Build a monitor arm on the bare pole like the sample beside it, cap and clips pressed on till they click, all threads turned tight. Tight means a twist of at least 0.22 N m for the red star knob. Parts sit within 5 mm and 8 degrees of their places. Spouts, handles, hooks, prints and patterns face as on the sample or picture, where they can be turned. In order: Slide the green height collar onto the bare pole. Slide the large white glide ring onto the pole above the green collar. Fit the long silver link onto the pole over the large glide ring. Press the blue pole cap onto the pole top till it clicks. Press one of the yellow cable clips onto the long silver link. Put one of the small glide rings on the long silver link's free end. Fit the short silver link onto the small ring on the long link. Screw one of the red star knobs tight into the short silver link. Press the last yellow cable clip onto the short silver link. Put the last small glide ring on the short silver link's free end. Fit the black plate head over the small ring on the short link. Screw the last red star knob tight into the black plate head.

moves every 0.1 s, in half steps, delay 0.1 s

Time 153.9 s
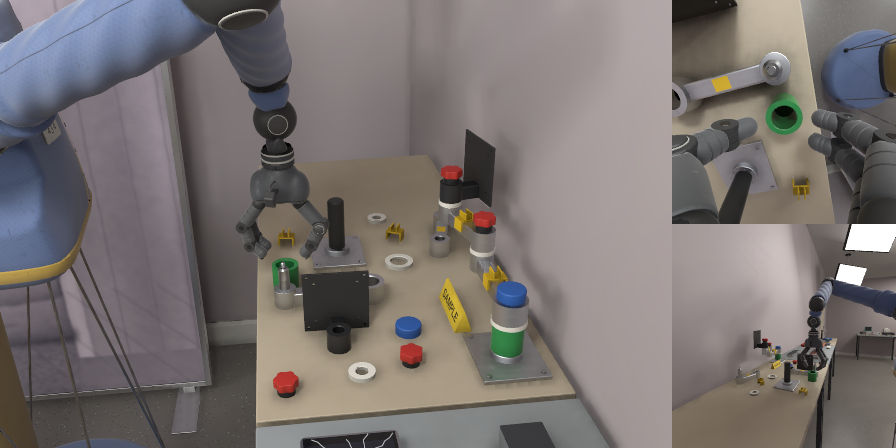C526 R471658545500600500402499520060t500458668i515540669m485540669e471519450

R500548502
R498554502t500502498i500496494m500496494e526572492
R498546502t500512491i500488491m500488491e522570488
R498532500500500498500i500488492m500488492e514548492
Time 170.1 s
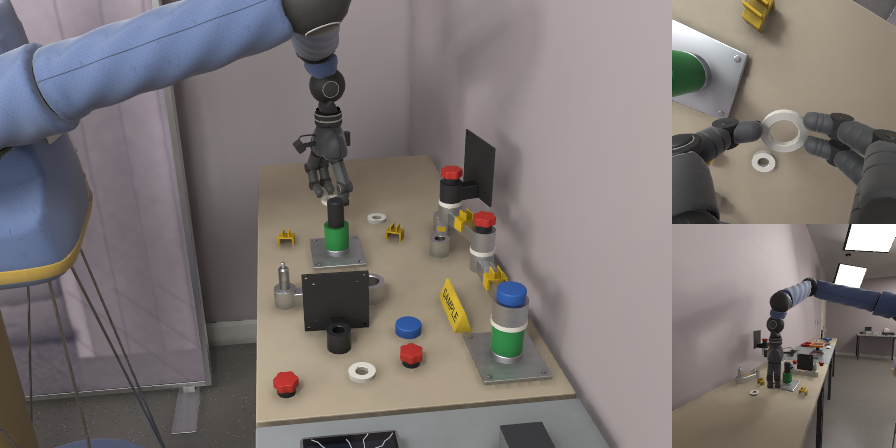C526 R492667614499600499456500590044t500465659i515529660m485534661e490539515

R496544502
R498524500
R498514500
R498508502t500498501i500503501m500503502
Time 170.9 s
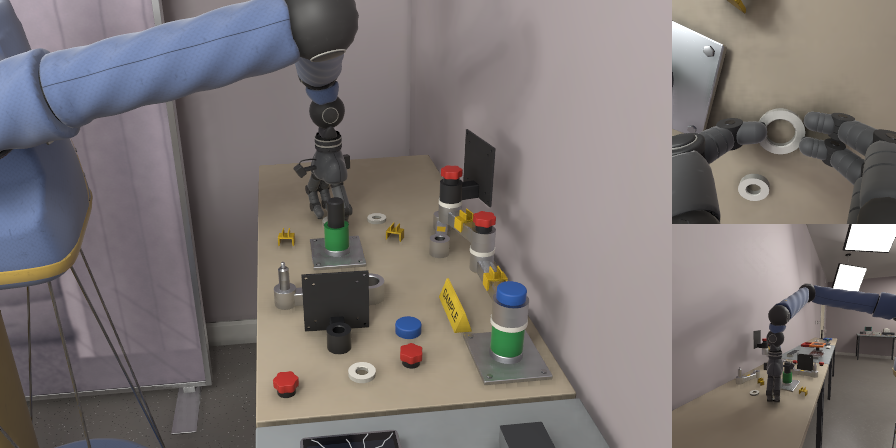C526 R492676614500600500456500590038t500469657i515531660m485529658e492544516

Rt500495503m500505503
Rt500496502
R498502500t500497502m500501500
Rm500499499
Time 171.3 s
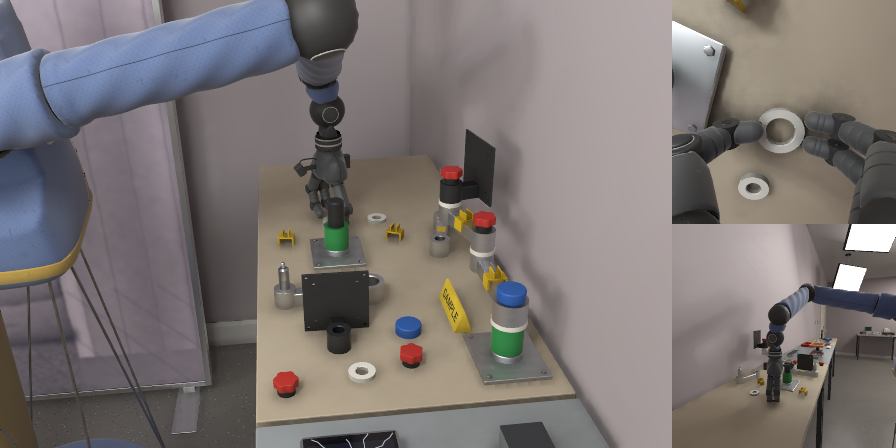C526 R492676615500600500456500590044t500466658i515531660m485533661e492544516

R498498500t500493505i500506504m500504503
R498488500t500490508
R498476500t500490507
R498464500
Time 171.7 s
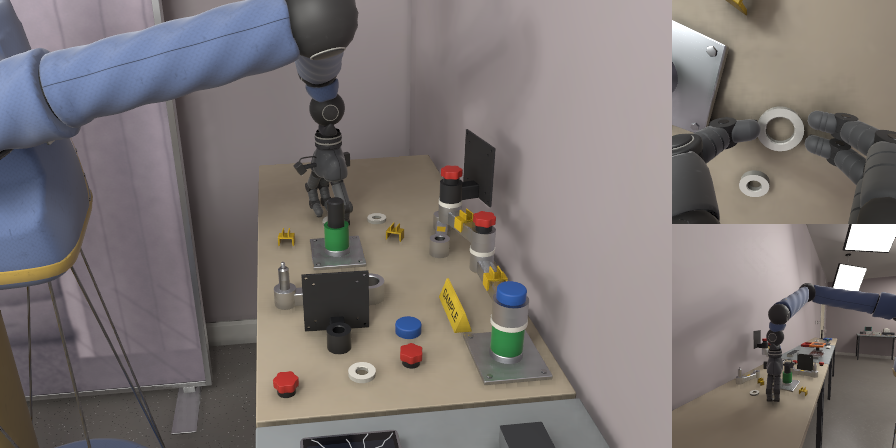C526 R492674614500600500456500590054t500460663i515536664m485536664e491543516

R498456500t500501500m500501501
R496460502t500504498
R496474502t500505497
R498486502t500503498
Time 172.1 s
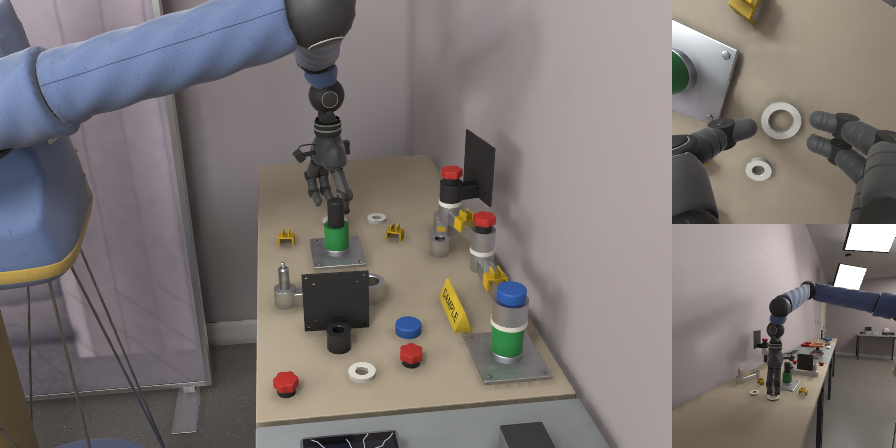C526 R492666614500600500456500590055t500460664i515537664m485538665e490539514

hold
hold
hold
R498482502e496488502
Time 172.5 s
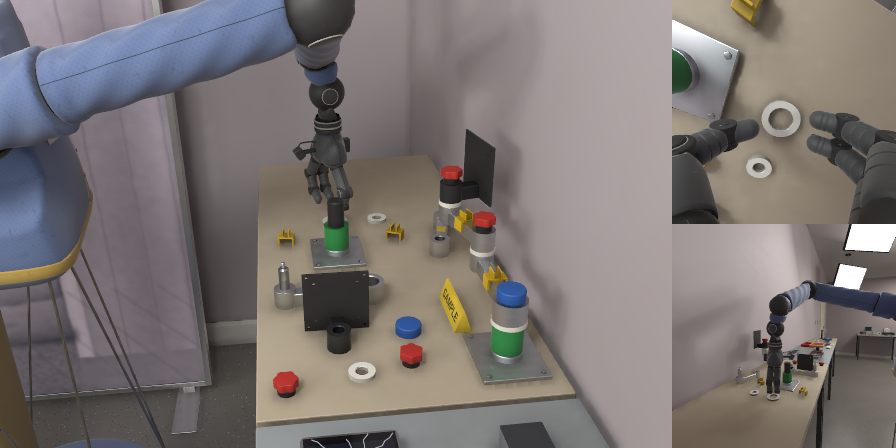C526 R492666614500600500456500590054t500461663i515537664m485538665e490538514

R498466502
R502456502500494500500
R506462500500486500500
R510484500500480500500
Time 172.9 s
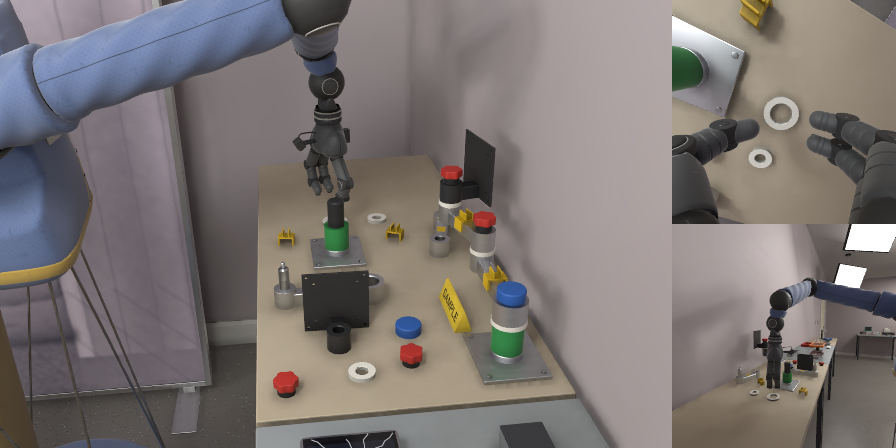C526 R493659614500600500451500587054t500461663i515537664m485538665e489533513

R508510500500476500500
R504530500500474500500
R502538502500474498500
R498538502500482498500e506518510
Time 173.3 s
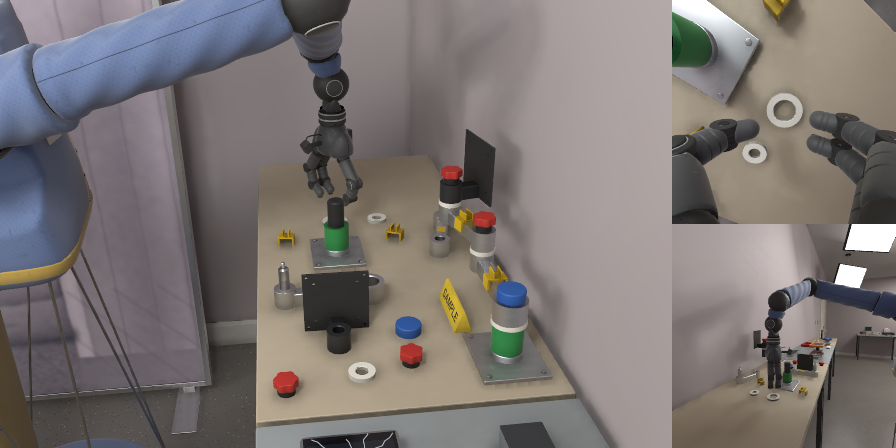C526 R495662614499600500438499579054t500461663i515537664m485538665e489534513

R498532502e504514512
R498516502e504514506
Re502510502
R498498500
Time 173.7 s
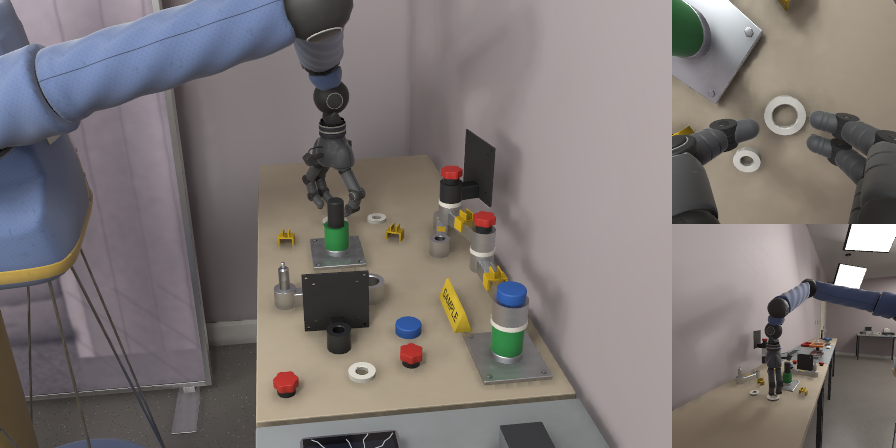C526 R495668614500600500434500575054t500461663i515537664m485538665e490536515

hold
hold
hold
R496510502
R496522502
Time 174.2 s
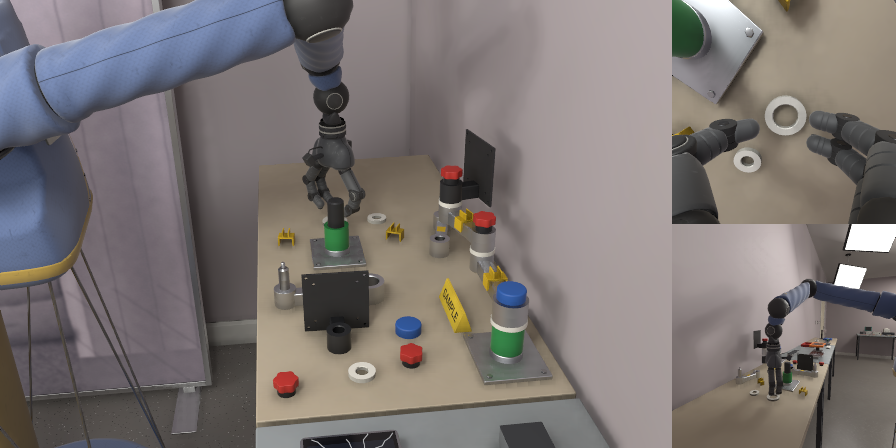C526 R495668614500600500434500575054t500461663i515537664m485538665e490537515

R496530502
R498532500
R498526500
R498518500t500502497i500496496m500496495
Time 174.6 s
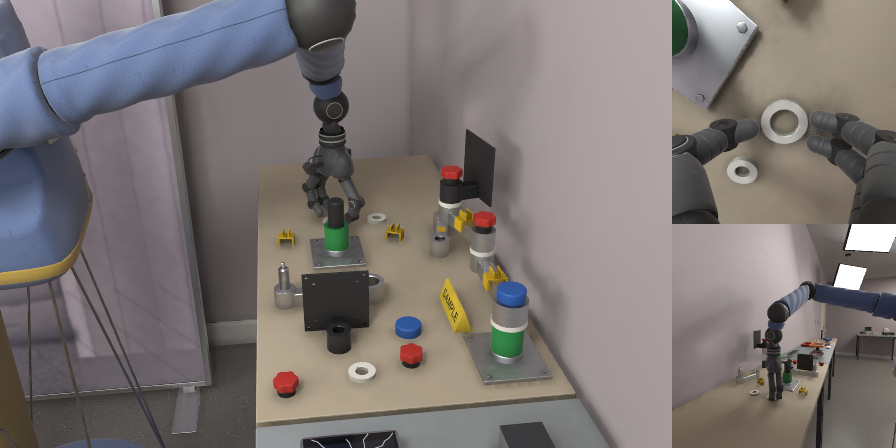C526 R494675614500600500434500575054t500461663i515537664m485538665e491542516

R498506502t500504495m500495495
R496504502t500504496i500496496m500495496
R498502502t500501502i500501501m500500501
Rt500501503i500500501m500500501
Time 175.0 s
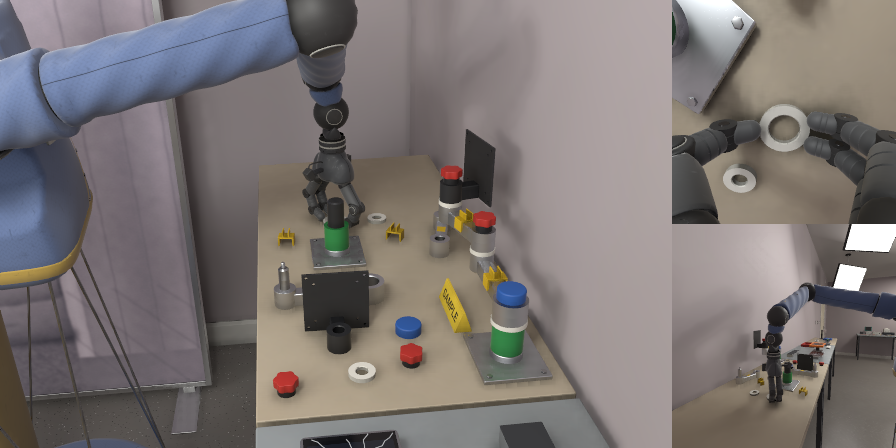C526 R494677614500600500434500575047t500464659i515534660m485533660e491543516

Rt500501503
Rt500503500i500497498m500497498
R498498502
hold
Rt500502499
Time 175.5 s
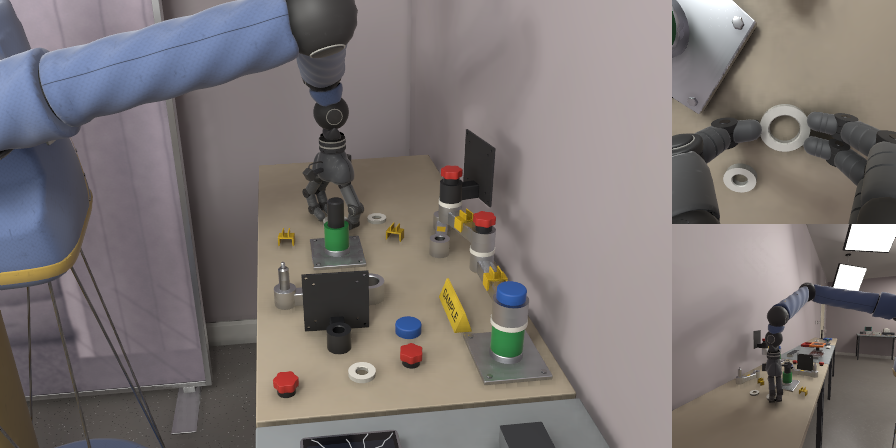C526 R494677614500600500434500575048t500464661i515534660m485534660e491543516

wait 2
R498496502t500504498i500497500m500496499
R498494502
R498494502t500505497i500496499
R498494500i500496499m500495499
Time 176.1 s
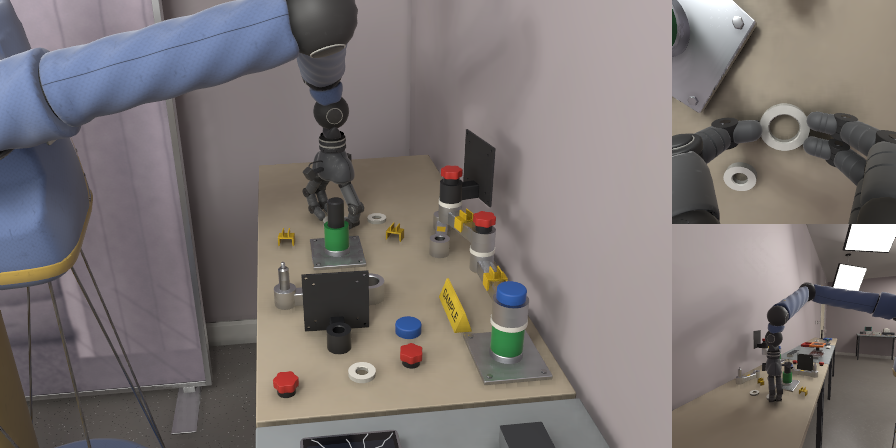C526 R494676614500600500434500575046t500465660i515534661m485533660e491542516

R498488500
R498478500t500506498i500495498m500495498
R496462500e494476496
R496444496e490462492
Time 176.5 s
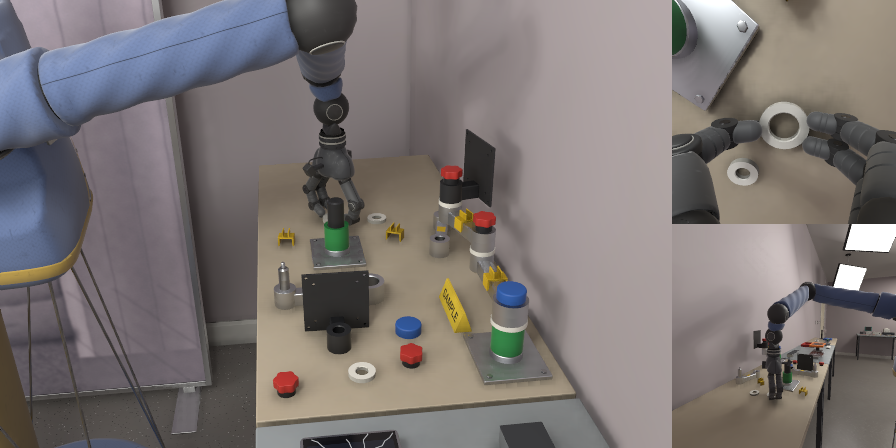C526 R494673614500600500434500575046t500464660i515534661m485532660e491541515

R498424482t500508497i500493498m500494498
R499412464
R501410442
R501418428t500509496i500492497m500493497e481450424
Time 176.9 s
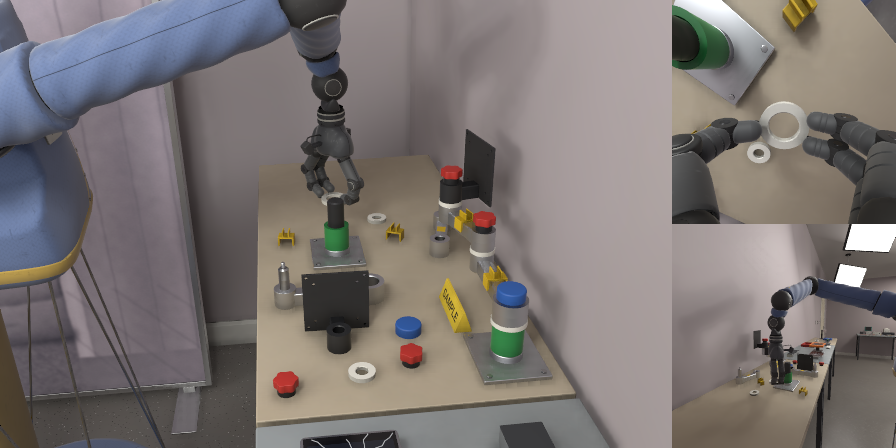C526 R495655606501600501434500575046t500464660i515533661m485532660e487528505

R501424422e477452420
R501426420e475456418
R501430420e473462418
R501436424
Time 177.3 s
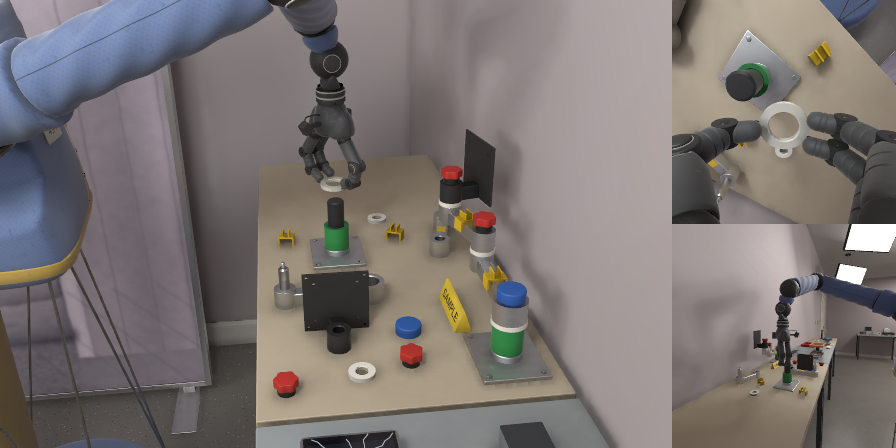C526 R495640589501600501434500575046t500464660i515533661m485532660e482518486

R501458436
R501484448
R499520466
R498542482
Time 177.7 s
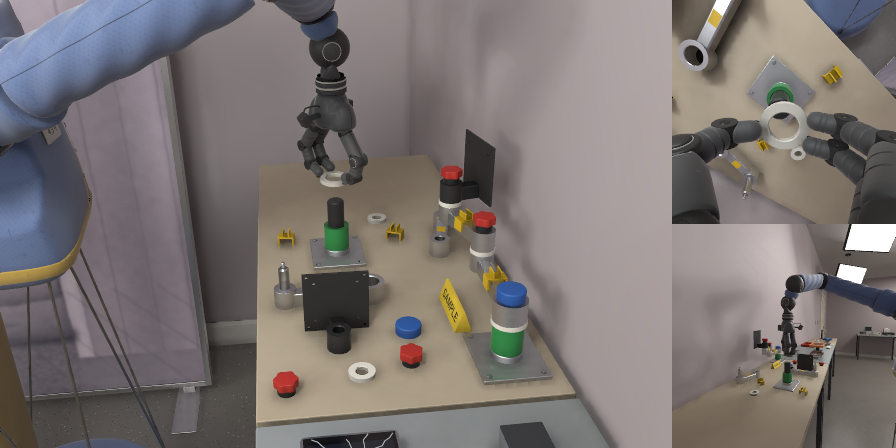C526 R496636578500600501434500575046t500464660i515533661m485532660e479517475

R498544494e512524502
R498528500
R496512502
hold
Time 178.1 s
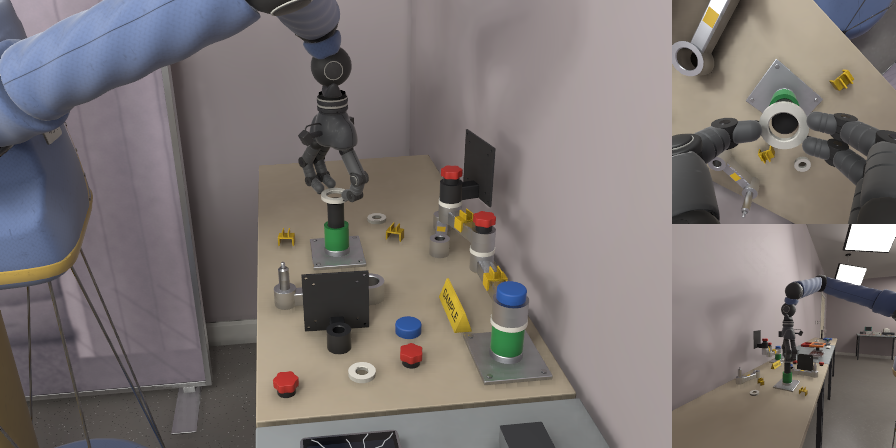C526 R496644577500600500434500575046t500464660i515533661m485532660e481520475

hold
hold
hold
R500500504496500500500
R500502508494500498500
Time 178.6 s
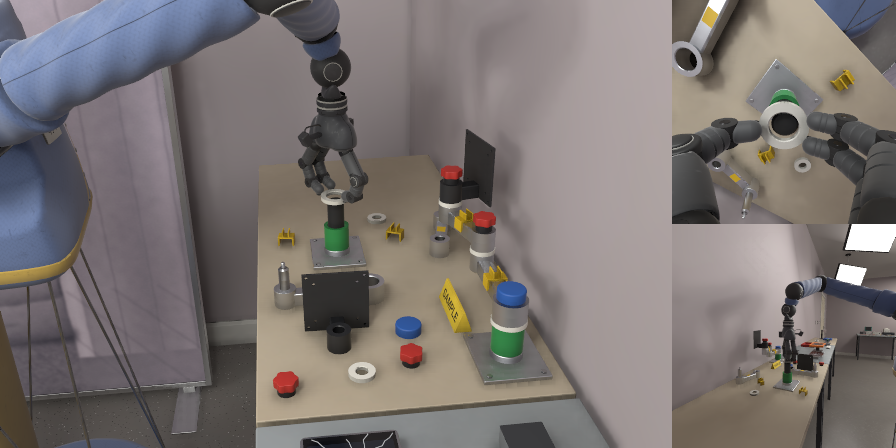C526 R496644577500600500434500575046t500464660i515533661m485532660e481520476

R498506508
R498508504498500500500
R498508500
R498508500
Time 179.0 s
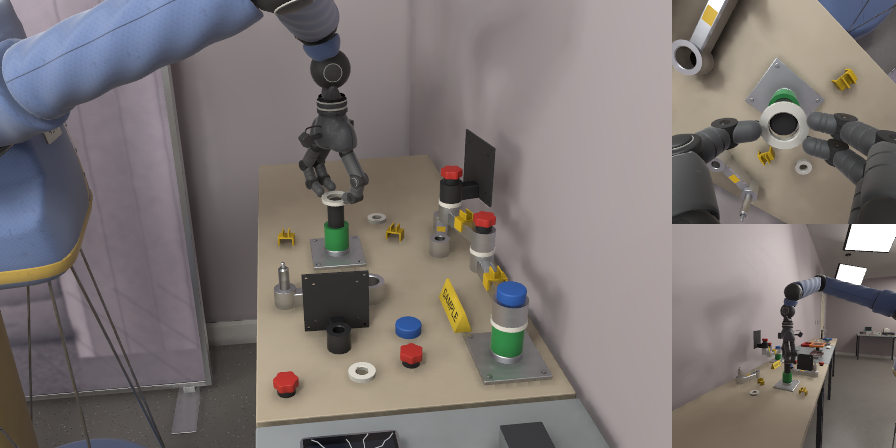C526 R496645578500600498434502575046t500464660i515533661m485532660e482521479

R496508500
R498510502
R498510502
R498508502
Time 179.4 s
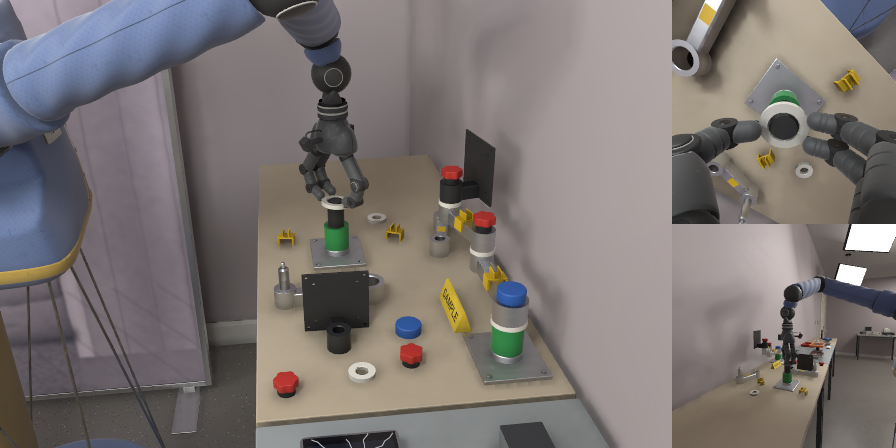C526 R496648577500600497434502575046t500464660i515533660m485532660e482522479

R498508502
R498508502
R498508502
R498508502
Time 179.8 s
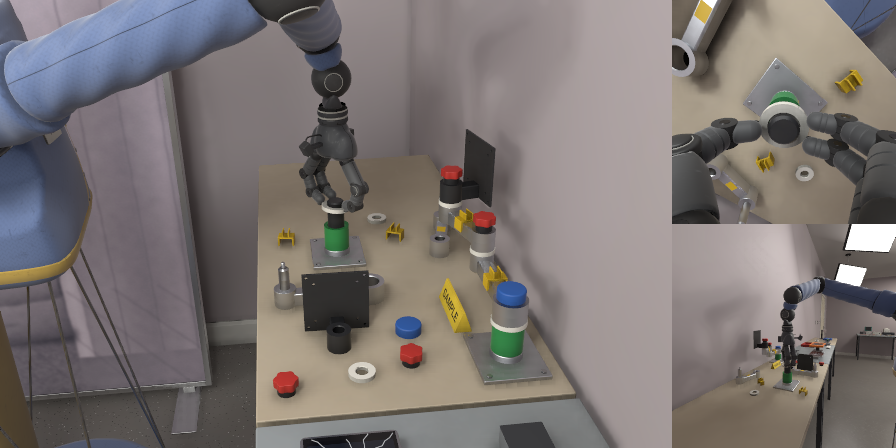C526 R496650577500600497434502575046t500464660i515533660m485532660e483524479

R498510502
R498510502
R498508502
R498506500
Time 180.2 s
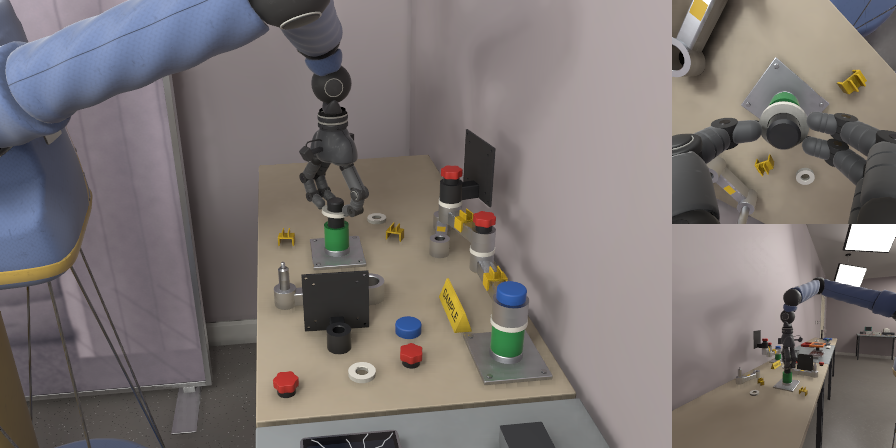C526 R496652577500600497434502575046t500464660i515533660m485532660e484525480

R498508500
R498508502
R498508502
R498508502
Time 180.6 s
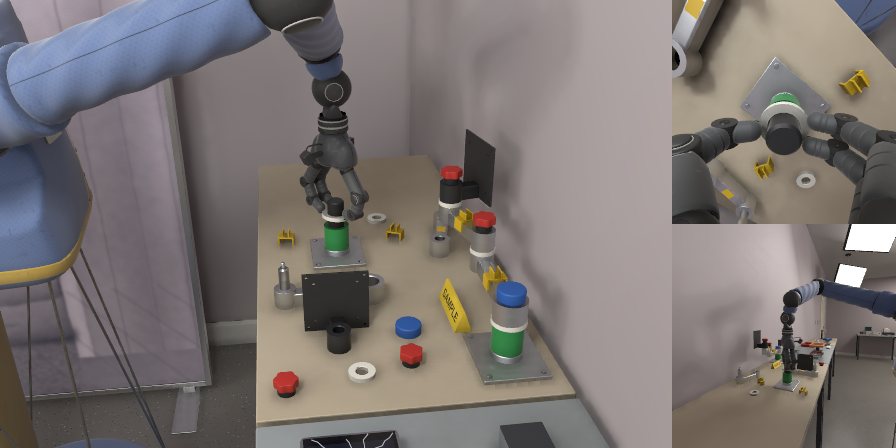C526 R496654577500600497434502575046t500464660i515534660m485532660e484527480

R498510502
R498510502
R498508502
R498508500
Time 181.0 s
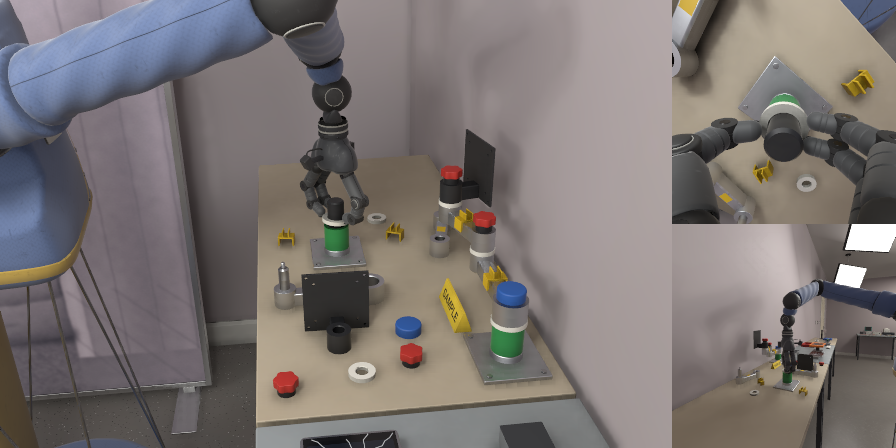C526 R496657577500600497434502575046t500464660i515534660m485532660e485528480

R498508500
R498508502
hold
hold
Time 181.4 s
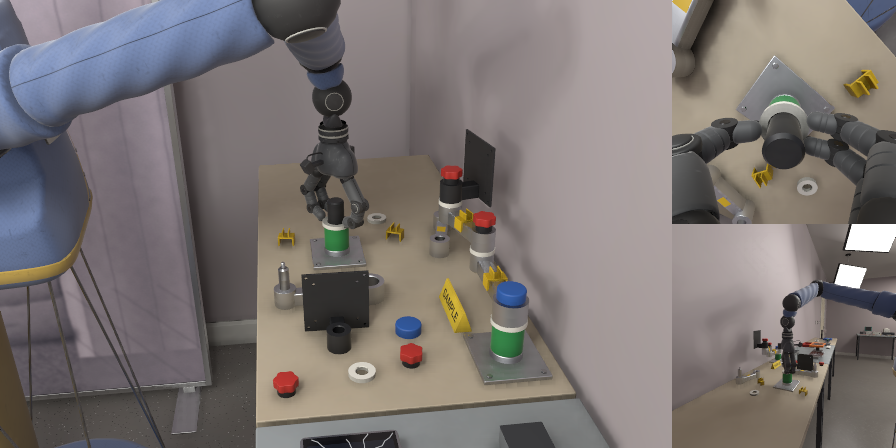C526 R496659577500600498434502575046t500464659i515534661m485532660e485529480

R498498502
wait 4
Rt500505498i500495498m500496499
Rt500501500i500499500m500499500
Rt500499501i500501502m500501500
R498494502t500497505i500503505m500503502
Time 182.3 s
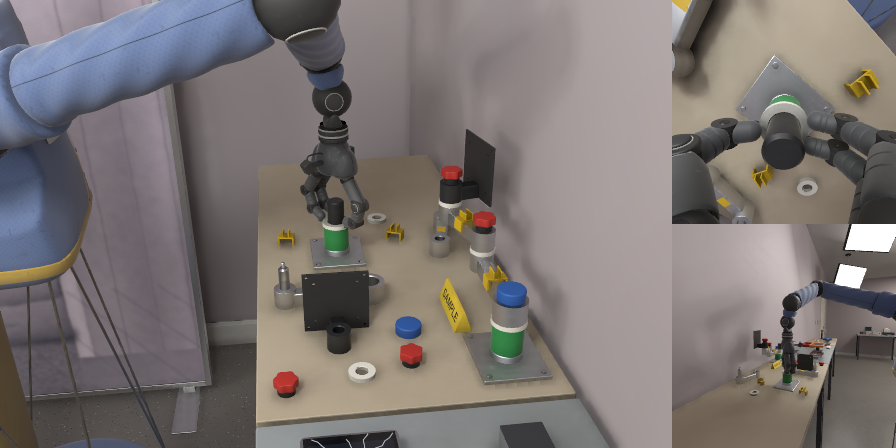C526 R496659577500600498434502575046t500464659i515534661m485532660e485529480

R498480500t500497504
R496462498
R494438490500498500500t500500499i500501500m500503503
R494424480500490500500e476458470
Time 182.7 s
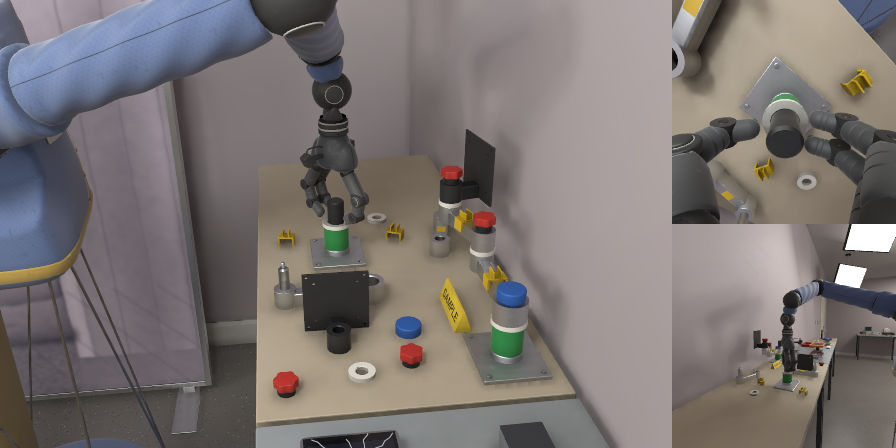C526 R496652576500600498434502575052t500462663i515537665m485535662e483526478

R494432468500468500500e473456464
R495452462500448502500t500500501m500501501e475466460
R493474460498434502500t500499501e479478462
R495484460498430502500t500503498i500496495m500495496e481484462
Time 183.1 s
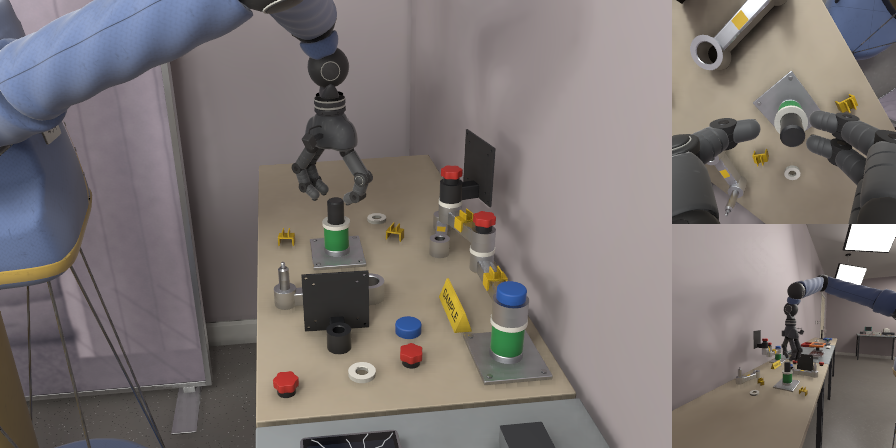C526 R495641569501600498413501549053t500462663i515537665m485538664e478517470

R495490460500430502500t500505496i500495495e483490462
R493492460500432500500t500504496e483490460
R493498458500432500500i500497499m500496499e483494460
R493502460500430500500i500497500m500496500e483496462
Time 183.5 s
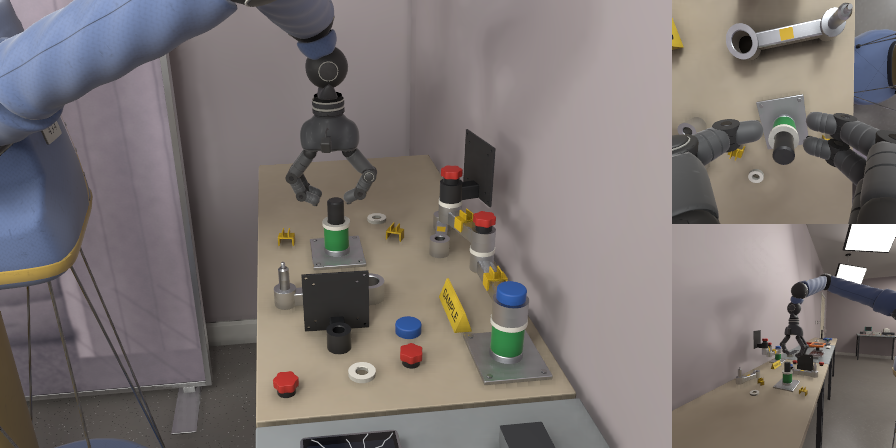C526 R494640560500600499400500500044t500466659i515532660m485533660e474515461

R493502458500430500500t500501500i500497500m500497500
R493502458500430500500t500502500
R493502458500430502500t500503500
R495502458498430500500e483496466
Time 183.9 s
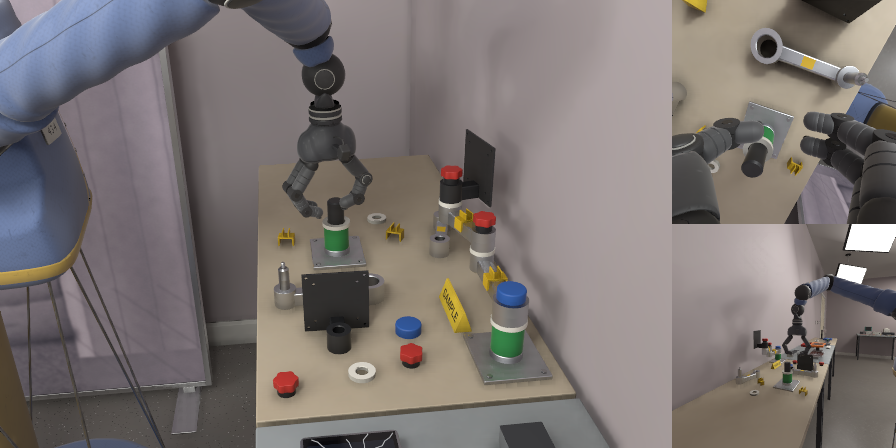C526 R493641550500600499413500451040t500468658i515530660m485530660e470514453

R495502460500430500500e481494466
R493502460500430500500e481498464
R493504458500432500500e481504462
R493506458500432500500e481504462
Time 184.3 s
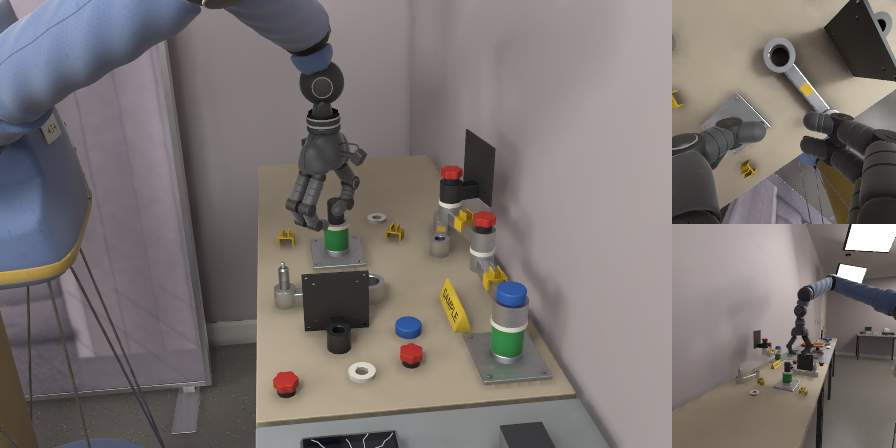C526 R492642541500600500448500415038t500469658i515530660m485530660e465513445

R493510462500430500500e487514462
R495516464500430500500e497542454
R495530466500436500500e503554456
R494544470500444500500e502544468
